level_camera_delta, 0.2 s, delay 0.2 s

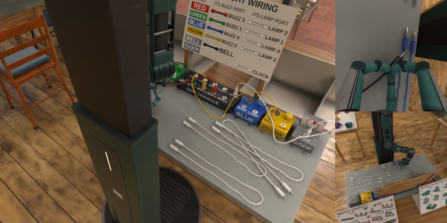R -85 754 772, 1 86 -52, -86 -26 -44, 2, tips 0 -10 136, 6 4 132, -9 5 136. Base. Camera 781, 0 70 71, 100 -1 0

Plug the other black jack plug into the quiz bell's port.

R489480554519498502498t500511492i493496494m514492488 B500500500
